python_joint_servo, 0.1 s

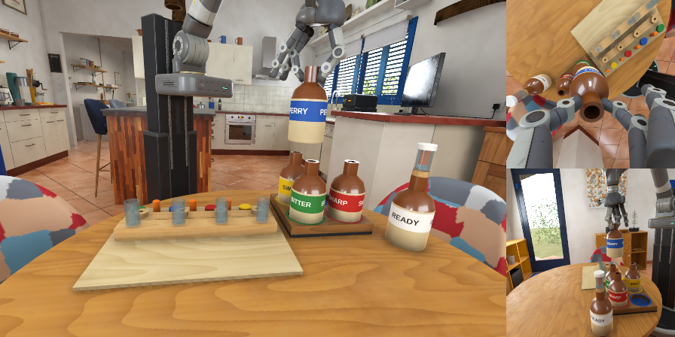R joints 3 32 -7 86 -18 77 143, 648 -87 428, -5 -1 -100, -100 -8 5, 29, tips 0 -27 175, 30 96 176, 0 26 177, -30 95 176. Torso joints 886. Camera 936 -707 348, -58 77 -26, 79 61 5
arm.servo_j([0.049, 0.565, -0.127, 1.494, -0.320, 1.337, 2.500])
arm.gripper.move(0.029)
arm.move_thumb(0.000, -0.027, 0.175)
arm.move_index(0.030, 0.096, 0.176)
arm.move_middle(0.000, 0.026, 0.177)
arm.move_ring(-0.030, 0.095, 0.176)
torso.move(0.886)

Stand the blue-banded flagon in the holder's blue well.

arm.servo_j([-0.015, 0.565, -0.090, 1.492, -0.333, 1.337, 2.600])
arm.gripper.move(0.015)
arm.move_thumb(0.000, 0.013, 0.154)
arm.move_middle(0.000, -0.032, 0.139)
arm.move_ring(-0.030, 0.096, 0.176)
